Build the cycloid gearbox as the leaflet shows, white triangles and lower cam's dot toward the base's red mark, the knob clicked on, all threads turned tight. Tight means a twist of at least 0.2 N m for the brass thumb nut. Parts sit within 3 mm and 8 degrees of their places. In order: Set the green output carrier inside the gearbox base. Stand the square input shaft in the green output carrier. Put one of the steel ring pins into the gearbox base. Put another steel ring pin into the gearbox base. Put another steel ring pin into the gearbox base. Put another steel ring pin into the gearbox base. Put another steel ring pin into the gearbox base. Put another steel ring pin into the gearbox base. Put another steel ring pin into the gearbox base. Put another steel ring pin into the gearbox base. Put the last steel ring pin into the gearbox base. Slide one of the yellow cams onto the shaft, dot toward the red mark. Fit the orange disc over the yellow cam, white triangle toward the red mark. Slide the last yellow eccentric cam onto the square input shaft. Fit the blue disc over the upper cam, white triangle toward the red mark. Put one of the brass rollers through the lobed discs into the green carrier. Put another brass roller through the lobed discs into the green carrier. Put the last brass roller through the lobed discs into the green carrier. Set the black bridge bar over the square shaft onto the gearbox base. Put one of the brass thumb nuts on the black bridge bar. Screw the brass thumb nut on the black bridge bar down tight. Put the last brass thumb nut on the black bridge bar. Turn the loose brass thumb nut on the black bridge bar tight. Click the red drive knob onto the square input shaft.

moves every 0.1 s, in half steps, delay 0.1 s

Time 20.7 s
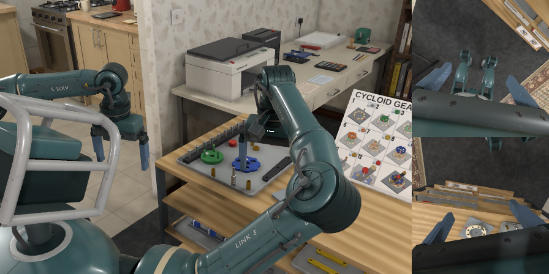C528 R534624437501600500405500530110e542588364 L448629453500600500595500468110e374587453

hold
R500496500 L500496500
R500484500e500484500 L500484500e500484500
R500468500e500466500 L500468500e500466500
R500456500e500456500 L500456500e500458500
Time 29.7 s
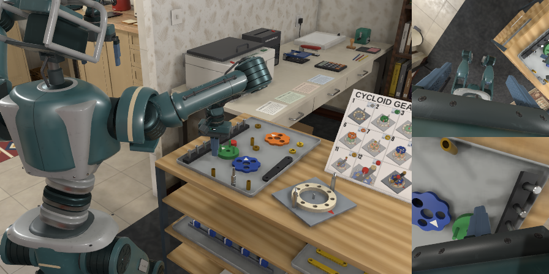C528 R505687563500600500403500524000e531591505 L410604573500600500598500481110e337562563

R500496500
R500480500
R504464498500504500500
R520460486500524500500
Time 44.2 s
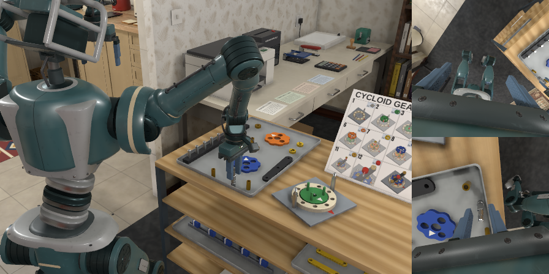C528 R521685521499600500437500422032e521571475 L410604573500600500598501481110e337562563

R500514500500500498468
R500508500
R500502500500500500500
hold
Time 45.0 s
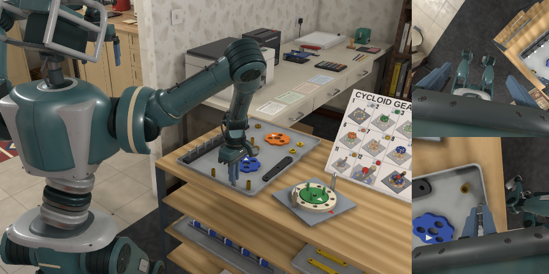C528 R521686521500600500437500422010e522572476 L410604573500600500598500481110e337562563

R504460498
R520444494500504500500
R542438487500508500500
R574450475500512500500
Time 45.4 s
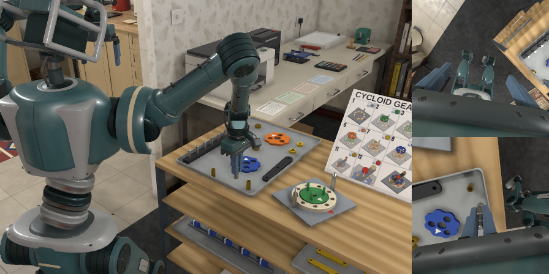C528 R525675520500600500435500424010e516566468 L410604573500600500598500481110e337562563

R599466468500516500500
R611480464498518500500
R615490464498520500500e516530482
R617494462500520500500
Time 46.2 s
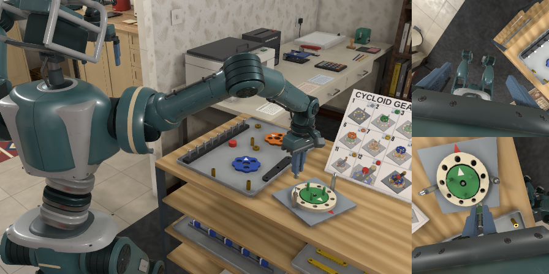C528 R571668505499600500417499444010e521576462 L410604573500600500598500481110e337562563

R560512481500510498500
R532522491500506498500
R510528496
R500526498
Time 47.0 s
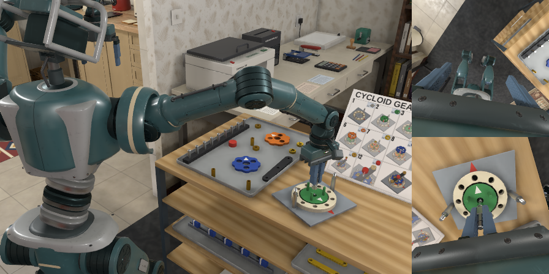C528 R582675501500600500414500450010e527585465 L410604573500600500598500481110e337562563

hold
R500514498
R502530496
R502534496
R500530498
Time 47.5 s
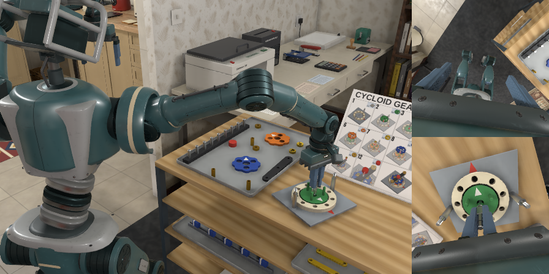C528 R582680501500600500414500450010e528586465 L410604573500600500598500481110e337562563

R500526500
R500522500
hold
R500502500
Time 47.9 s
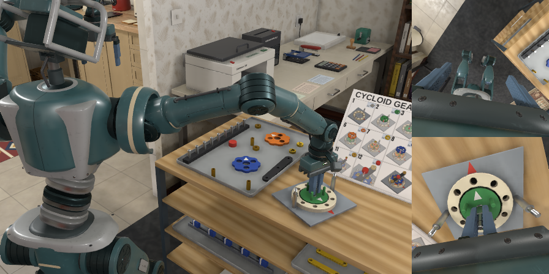C528 R582685501500600500414500450010e529589466 L410604573500600500598500481110e337562563

hold
hold
R500502500500500500510
hold
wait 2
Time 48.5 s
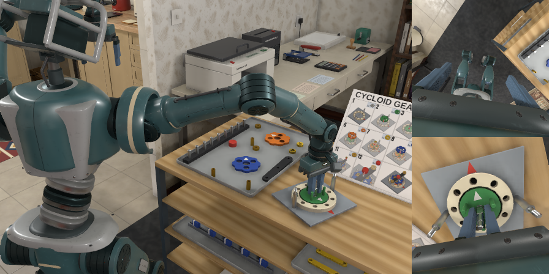C528 R582685501500600500414500450020e529590466 L410604573500600500598500481110e337562563

R500488500
R500466500e492488490
R500448500
R500438500
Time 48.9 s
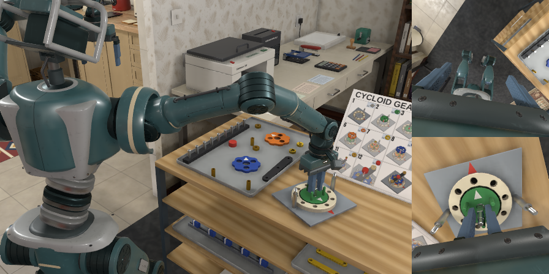C528 R582682501500600500414500450020e528588465 L410604573500600500598500481110e337562563

R492442506
R478454514500496500500
R453468529500488500506
R425482547500480502500
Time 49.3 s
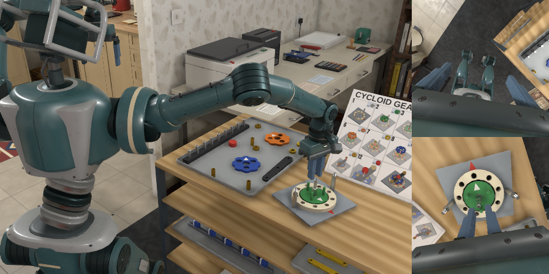C528 R578669503501600500415501447020e523579463 L410604573500600500598501481110e337562563

R405496558500476502500e482470498
R395502564500474500500e486476502
R393504566500474500500
R393506564500472502500
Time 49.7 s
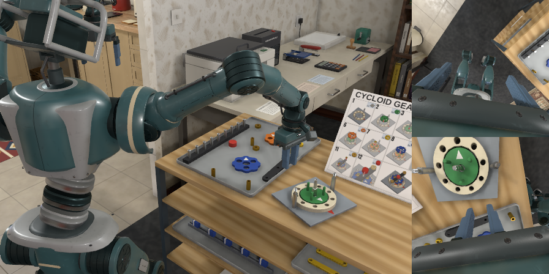C528 R557668516501600500426500432026e520573464 L410604573499600500598501481110e337562563

R393506564502472502500
R391506566502474502500
R391506566500474502500
R391506566500472502500
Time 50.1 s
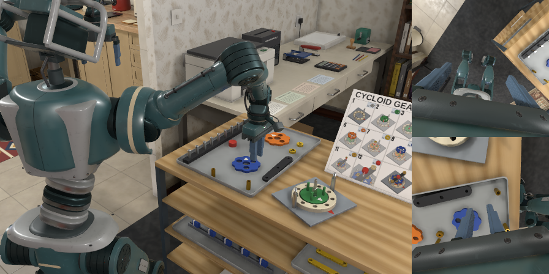C528 R533669531500600500442500418026e521571472 L410604573500600500598501481110e337562563

R393506566502474502500
R393506566502474502500
R393506566500474500500
R395506566500474500500
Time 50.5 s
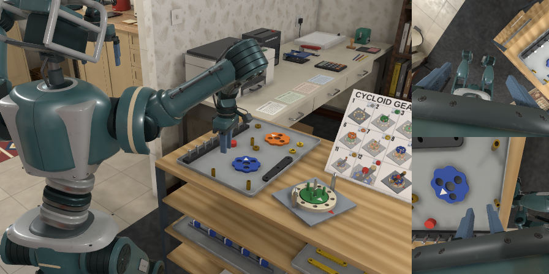C528 R509670545501600500461500408026e525574488 L410604573500600500598501481110e337562563

R399508564502474502500e478486610
R407510560502476502500e468486605
R425516547502482502500e481508582
R451522531502488502500e493520554
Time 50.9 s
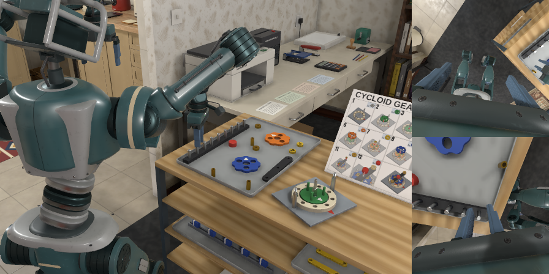C528 R487672558501600499479500402026e519573511 L410604573500600500598501481110e337562563

R478518518
R494508508
hold
hold
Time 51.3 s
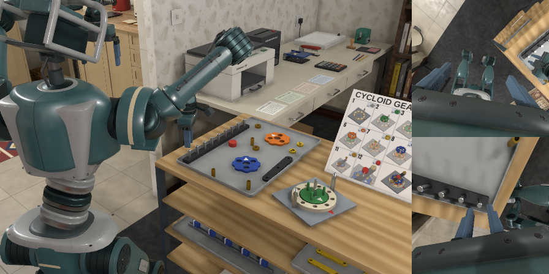C528 R482676561500600500483500402026e519574515 L410604573500600500598500481110e337562563

hold
hold
R500514500e510518506
R502528502e516532510
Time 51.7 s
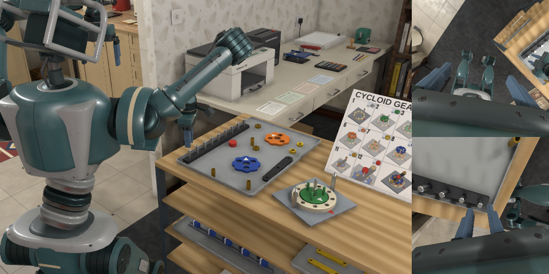C528 R482677561500600500483500402026e520576515 L410604573500600500598500481110e337562563

R502536502e510528516
R500536500
R500532500
R500528500
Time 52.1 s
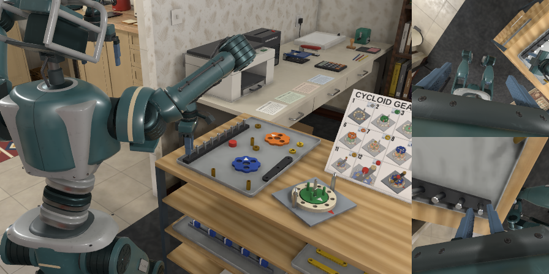C528 R482684561500600500483500402026e520580519 L410604573500600500598500481110e337562563

R500520500
R500512500500500500474
hold
hold
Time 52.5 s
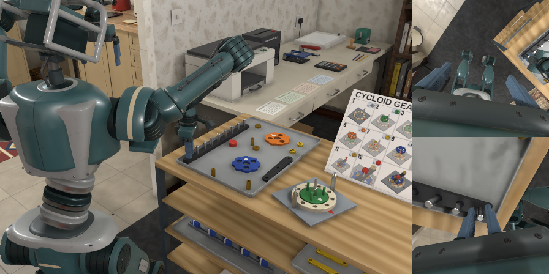C528 R482688561500600500483500402012e520582521 L410604573500600500598500481110e337562563

R500500500
R500496500
R500480500
R504460496
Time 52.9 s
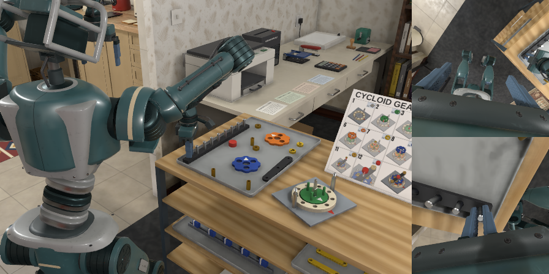C528 R482686562500600500483500402011e520581520 L410604573500600500598500481110e337562563

R524450484
R549452469
R569462451
R583472441e548548369
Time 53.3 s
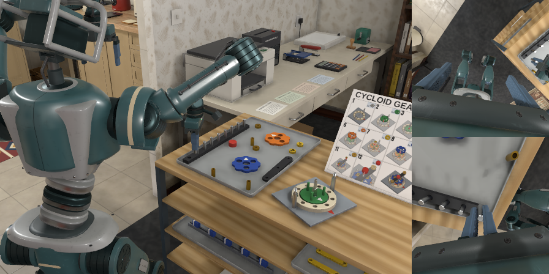C528 R490676557500600501483501402011e524579508 L410604573500600500598500481110e337562563

R581482443
R571490449498498500500e508520410
R567492453e479462440
R579488447e465438443
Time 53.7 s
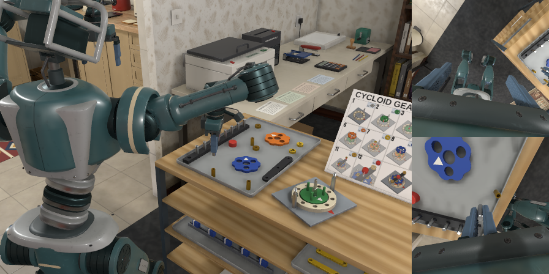C528 R507673545499600501483501401011e532588482 L410604573500600500598500481110e337562563

R597484436e461446435
R605482428e461460431
R609482426e465474439
R607482428e473486450
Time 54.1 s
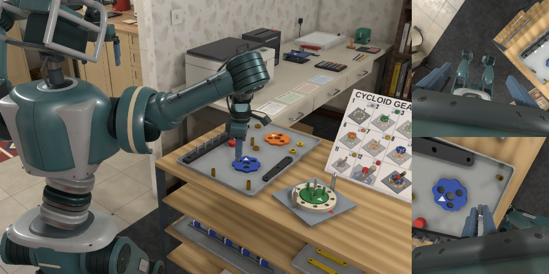C528 R528669530499600501483501401011e523576468 L410604573500600500598500481110e337562563

R607482426e479496458
R609482426
R609482428
R607484428
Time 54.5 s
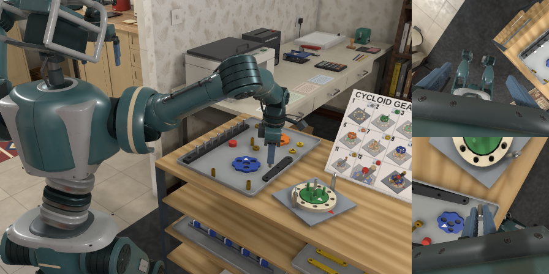C528 R552665514499600501483501401011e518575458 L410604573500600500598500481110e337562563

R607484426
R607488428
R605494430498498498500
R591514440
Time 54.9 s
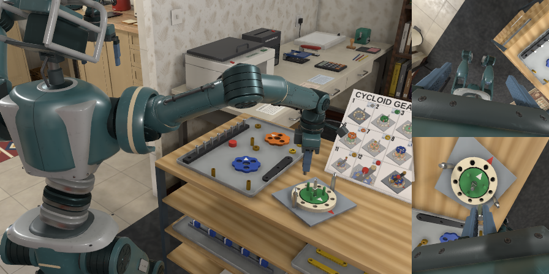C528 R576662498499600501483501401011e520580455 L410604573500600500598500481110e337562563

R569538455
R542550473
R518550490
R504542498
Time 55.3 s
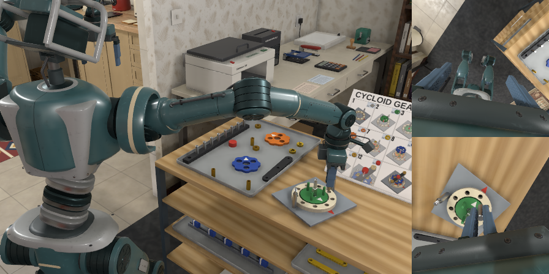C528 R589672489500600500484500401011e526590458 L410604573500600500598500481110e337562563

R500530500
R500518502
hold
hold
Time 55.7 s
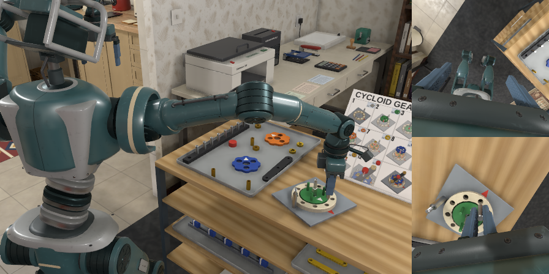C528 R589676489500600500484500401011e527591459 L410604573500600500598500481110e337562563

hold
R500514500
R500530498
R500536500
R500532500
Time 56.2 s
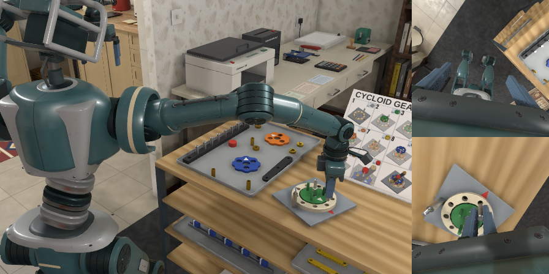C528 R589679489500600500484500401011e528593459 L410604573500600500598500481110e337562563

R500526500
R498522500
R500512500
hold
